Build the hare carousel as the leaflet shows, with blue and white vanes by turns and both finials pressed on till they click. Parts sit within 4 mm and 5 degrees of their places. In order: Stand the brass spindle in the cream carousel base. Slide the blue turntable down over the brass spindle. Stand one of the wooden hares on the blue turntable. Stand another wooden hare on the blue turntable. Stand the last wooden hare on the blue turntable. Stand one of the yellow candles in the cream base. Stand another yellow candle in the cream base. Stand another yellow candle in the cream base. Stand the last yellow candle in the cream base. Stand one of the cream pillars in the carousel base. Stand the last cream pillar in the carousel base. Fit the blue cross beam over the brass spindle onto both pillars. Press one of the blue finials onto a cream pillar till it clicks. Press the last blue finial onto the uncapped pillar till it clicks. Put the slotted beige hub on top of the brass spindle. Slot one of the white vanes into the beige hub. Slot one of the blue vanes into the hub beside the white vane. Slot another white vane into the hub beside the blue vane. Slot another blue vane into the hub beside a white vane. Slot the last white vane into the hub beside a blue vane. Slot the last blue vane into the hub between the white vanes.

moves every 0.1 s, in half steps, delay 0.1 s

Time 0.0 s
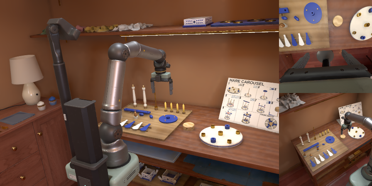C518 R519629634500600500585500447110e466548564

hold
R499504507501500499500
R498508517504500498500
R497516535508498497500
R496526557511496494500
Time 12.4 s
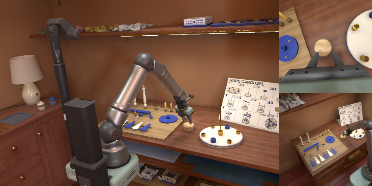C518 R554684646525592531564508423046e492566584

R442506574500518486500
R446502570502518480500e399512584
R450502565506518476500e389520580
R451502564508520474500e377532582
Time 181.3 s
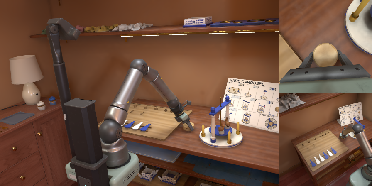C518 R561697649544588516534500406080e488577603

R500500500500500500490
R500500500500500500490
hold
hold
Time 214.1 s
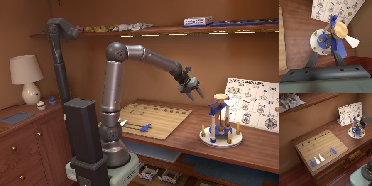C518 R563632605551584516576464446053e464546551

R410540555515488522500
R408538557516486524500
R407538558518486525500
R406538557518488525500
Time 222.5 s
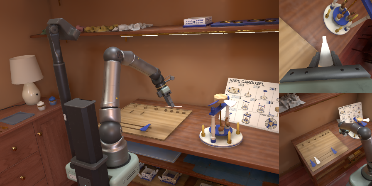C518 R538650633537590479521470407039e460557589

R585460453489522498500
R585458453489522498500
R582460456490522499500
R581460455490520499500
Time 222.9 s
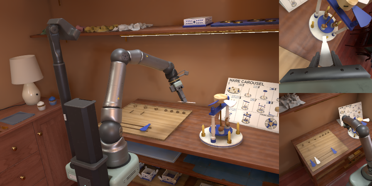C518 R556641623533588466505462407039e469561593

R571466462490518499500
R556474470493514499500
R539482479496510499500
R525486485497506500500
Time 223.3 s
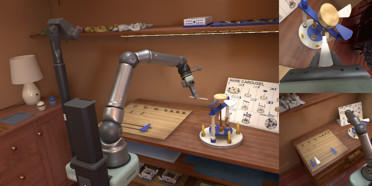C518 R571634616529586457493457410039e478567596

R514494494497504500500
R507498498
hold
hold
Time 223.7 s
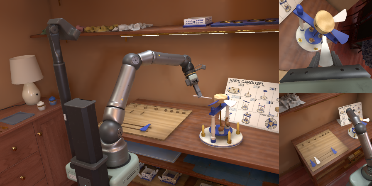C518 R573632614528585455491456411039e479568597

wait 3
R504500498501500499500
R511500497
R513500495501500499500
R513502498
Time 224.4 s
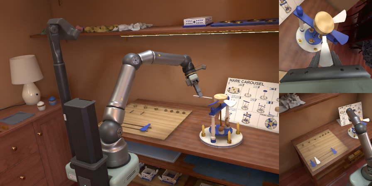C518 R575632614528585455490456411039e480568597

R510502498
R510502498
R514502497
R517502497
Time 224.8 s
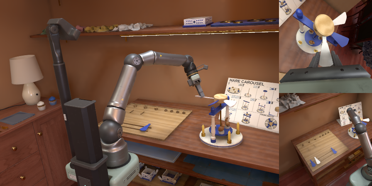C518 R577633613528585456490457410039e482569597

R520504497
R517502497
R514502497
R508502497
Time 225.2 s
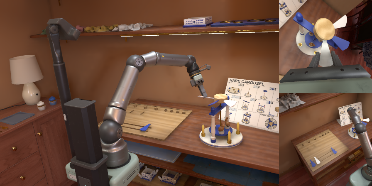C518 R581634612528585456490457410039e485571597

R503502500498498496500
R497504500498498493500
R494504500500498492500
R496504499500496492500
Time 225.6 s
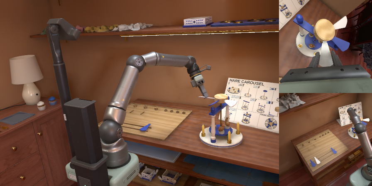C518 R581634612532584455490456411039e483570598

R496502499498498493500
R497502500
hold
R500500500
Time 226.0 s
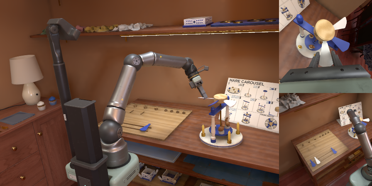C518 R581635612536582455489456411039e481569598

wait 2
R500500497500496500500
R501500496500494500500
R498500493499490499500
R498500490497486500500
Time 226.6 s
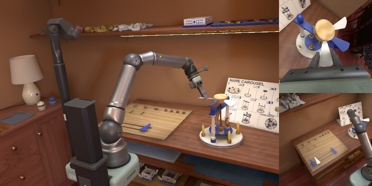C518 R581635611537582456492456411039e480568596

R498500484499480501500
R501500482500474500500
R499500477500470500500
R501500476500466500500
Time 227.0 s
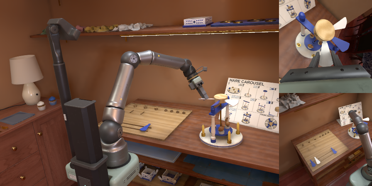C518 R581635608544582463507455411039e476562590

R503500476500464500500
R503500476500464500500
R506500476500466500500
R509498476500466500500
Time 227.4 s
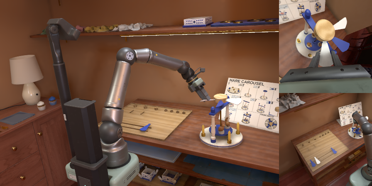C518 R581635603553581476531455416039e473556580

R511500477500464500500
R511500477500464500500
R511500480500468500500
R511498483500470500500
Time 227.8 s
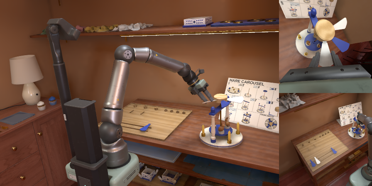C518 R584635598557581491552455428039e473552571

R511500486500474500500
R509500487501480501500
R507500493500486500500
R505500494500490500500
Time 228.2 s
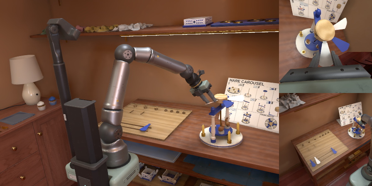C518 R586635594558582501564455438039e474551565

hold
hold
hold
hold
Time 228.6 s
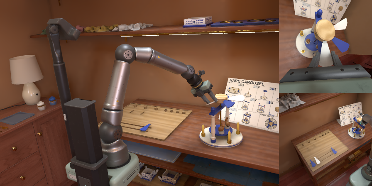C518 R586635594558582503566455440039e474551564

hold
R500500500500498500511
hold
hold
R500500500
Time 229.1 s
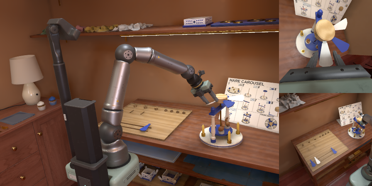C518 R586635594558582503567455441050e474551564

R500498500
R496488499
R492474500
R486458500
R477452504
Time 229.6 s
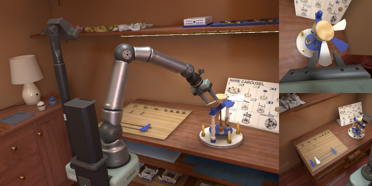C518 R585631594558582503567455441050e472549562

R464468512503500503500
R453496524504498504500
R438526537504498507500
R426544546506496508500
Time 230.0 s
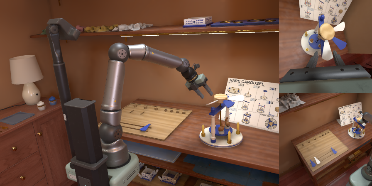C518 R576626598556583506568458440050e465547558

R420552551506496508500
R417554551507496510500
R415554552507494510500
R417554551507496510500
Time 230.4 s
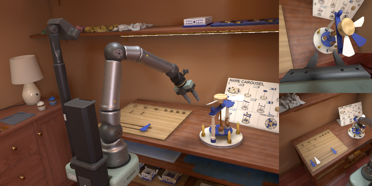C518 R558638609550586512573466440050e461546558

R415554549507496510500
R415554552507494510500
R415552552506496511500
R415554552506496511500
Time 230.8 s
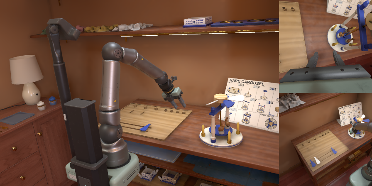C518 R540650620544588518577474441050e459546560

R415554552507494510500
R417552551507494510500
R415552552507496510500
R414554551507496510500
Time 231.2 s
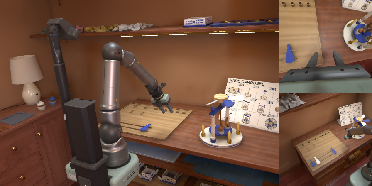C518 R521661632536590524580483443050e458548566

R415554549507496510500
R417552551507496510500
R415552552507494510500
R418550549507494510500
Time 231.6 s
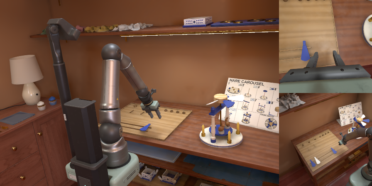C518 R503673643529591530583491445050e456551577

R428544542507496510500
R442536533506498508500
R458526524504498504500
R474516516503498503500
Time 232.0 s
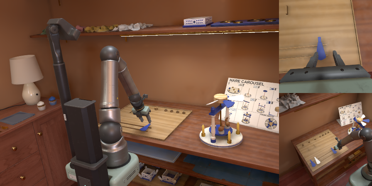C518 R488682652523591535584499446050e452555586

R486508509
hold
R499502501
hold
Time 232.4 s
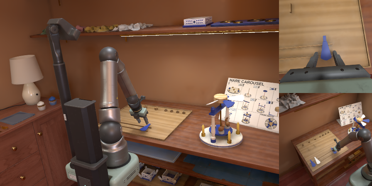C518 R486684653522591536585500447050e451555587

R500500500
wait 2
R500502500
R503510503
R504520507
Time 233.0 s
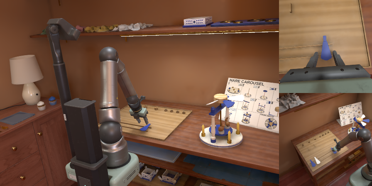C518 R486684654522591536585500447050e451556588

R507532512
R510538515
R510536515
R507530512
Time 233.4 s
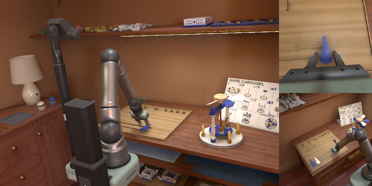C518 R487692656522591535585500447050e453561596

R504520507
hold
R500502500
R500500500500498500460
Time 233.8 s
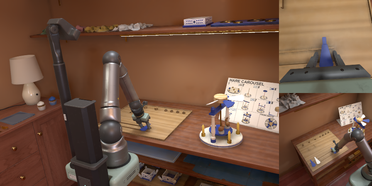C518 R488695658522591536585500447050e453563599

R500500500500498500460
R500500500500500500463
hold
hold
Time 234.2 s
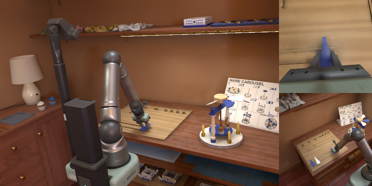C518 R488695658522591536585500448036e453563599

hold
R501488499
R506478497500502500500
R520472491497508500500
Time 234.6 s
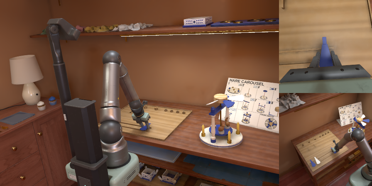C518 R489693657522591536585500447036e454561597

R539468485493516499500
R561458473489524500500
R577450465486530500500
R582446462486532500500
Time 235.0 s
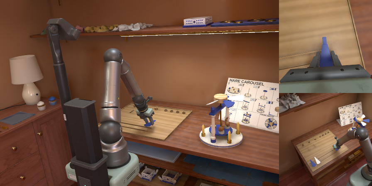C518 R501684652527593524575496434036e458557590

R585444462486534500500
R586444460484534499500
R586444460484534499500
R584444461484534499500
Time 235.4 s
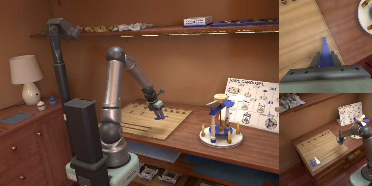C518 R520671643531595506555487418036e461555585

R584444461484534499500
R584444461484536499500
R584444461486536500500
R584444461484534502500
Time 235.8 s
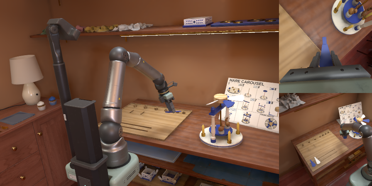C518 R538659634530595487532478408036e466557586

R584444461483534501500
R582444462484534499500
R582442459484534499500
R582442459484532499500
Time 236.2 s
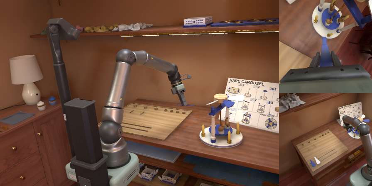C518 R556646625523592469507467406036e475562592

R579446462486532500500
R568452468487528499500
R556460473490524499500
R539472482492516500500
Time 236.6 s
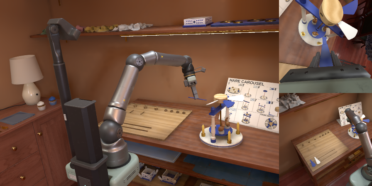C518 R571635618515589456487458410036e486571596

R526484486494510500500
R514492494497506500500
R506494497
hold
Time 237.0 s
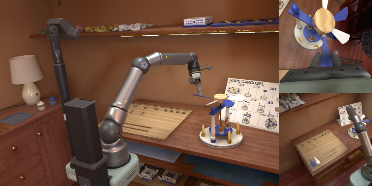C518 R575632616512588453482456412036e490574598

R500500500
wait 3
R506498500
R510498498503502503500
R511500497
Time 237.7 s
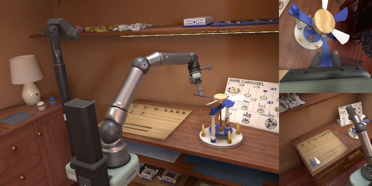C518 R576632616512588454483456412036e492575597

R513502495
R510502498
R510502498
R507502498
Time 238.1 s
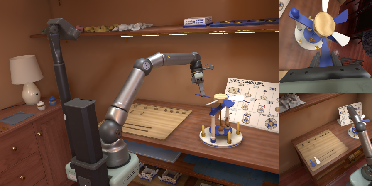C518 R578632616511588454482457412036e494577597

R504500498
R501500499
hold
hold
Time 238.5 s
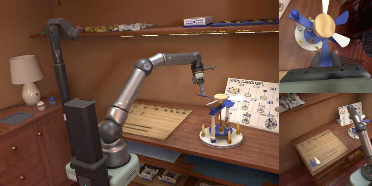C518 R579633615511588454482457412036e494577597

hold
R500500500499500501500
R500500500500498503500
R507502498
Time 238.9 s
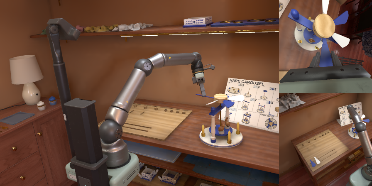C518 R579633615510588454483456412036e495577597

R513502495
R518504495
R518504495
R514504494
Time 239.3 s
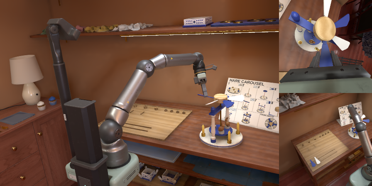C518 R583633614510588455484456412036e498579597

R508502497
R504502498499500499500
R500502500498500496500
R497504500498498493500
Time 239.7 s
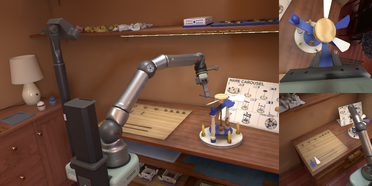C518 R584634614512588454483456412036e498580597

R494504500497496492500
R496504499497498492500
R497502500497498492500
hold
